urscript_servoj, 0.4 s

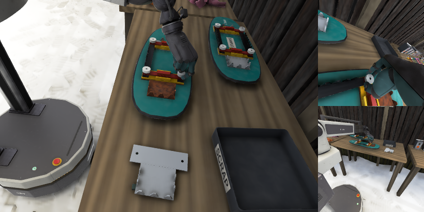R joints 4 83 152 -27 -57 49, 765 -107 920, -1 0 -100, 73 -68 -1, 19, tips 16 30 121, 24 64 123, 6 65 123, -8 28 66, -16 31 57. Torso joints 693. Base. Camera 684 -661 1338, 3 68 -73, 99 7 10
servoj([0.0662, 1.4557, 0.152, -0.4759, -0.9959, 0.8528])
rq_move(203)
set_thumb([0.016, 0.030, 0.121])
set_index([0.024, 0.064, 0.123])
set_middle([0.006, 0.065, 0.123])
set_ring([-0.008, 0.028, 0.066])
set_little([-0.016, 0.031, 0.057])
set_torso([0.693])
set_base([0.000, 0.000, 0.0000])

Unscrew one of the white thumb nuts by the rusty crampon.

servoj([0.2167, 1.4537, 0.145, 0.2545, -0.8515, -0.4320])
rq_move(244)
set_thumb([0.016, 0.042, 0.117])
set_index([0.023, 0.056, 0.121])
set_middle([0.006, 0.058, 0.120])
set_ring([-0.008, 0.028, 0.063])
set_base([0.000, 0.000, -0.0001])
